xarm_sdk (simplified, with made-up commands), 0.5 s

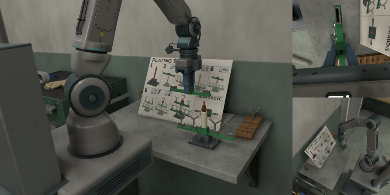R 444 -105 197, -1 1 -100, 100 -1 -1, 21. Base. Camera -352 -546 477, 73 60 -32, 61 -79 -8
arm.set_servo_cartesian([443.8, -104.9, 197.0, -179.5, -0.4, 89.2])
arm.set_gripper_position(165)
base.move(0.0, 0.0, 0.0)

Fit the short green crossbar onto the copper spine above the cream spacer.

arm.set_servo_cartesian([438.1, -149.1, 196.3, -179.4, 0.1, 90.0])
arm.set_gripper_position(3)
